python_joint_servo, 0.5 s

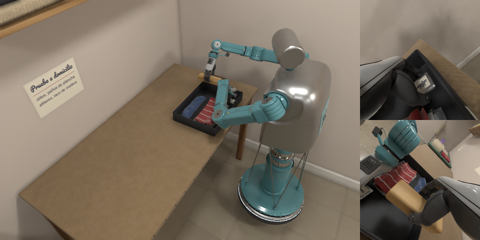R joints 82 23 -56 61 94 -85 -57, 591 -118 962, 0 0 -100, 0 100 0, 44, tips 15 19 124, 21 77 125, 4 78 124. L joints 62 4 -70 84 65 -65 -23, 428 -121 826, -1 0 -100, 0 100 0, 45, tips 15 -17 124, 21 -77 125, 4 -78 125. Torso joints 268. Base. Camera -123 1259 2006, 43 -60 -68, -84 -54 -6
right.servo_j([1.436, 0.394, -0.973, 1.059, 1.637, -1.491, -0.999])
right.gripper.move(0.044)
right.move_thumb(0.015, 0.019, 0.124)
right.move_index(0.021, 0.077, 0.125)
right.move_middle(0.004, 0.078, 0.124)
left.servo_j([1.085, 0.075, -1.220, 1.460, 1.134, -1.133, -0.398])
left.gripper.move(0.045)
left.move_thumb(0.015, -0.017, 0.124)
left.move_index(0.021, -0.077, 0.125)
left.move_middle(0.004, -0.078, 0.125)
torso.move(0.268)
base.move(0.000, 0.000, 0.000)

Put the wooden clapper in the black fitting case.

right.servo_j([1.437, 0.395, -0.972, 1.060, 1.637, -1.491, -0.998])
right.gripper.move(0.029)
right.move_thumb(0.018, 0.047, 0.117)
right.move_index(0.021, 0.057, 0.121)
right.move_middle(0.004, 0.070, 0.122)
left.servo_j([1.082, 0.074, -1.221, 1.455, 1.132, -1.128, -0.403])
left.gripper.move(0.050)
left.move_thumb(0.015, -0.015, 0.125)
left.move_index(0.021, -0.079, 0.125)
left.move_middle(0.004, -0.080, 0.125)
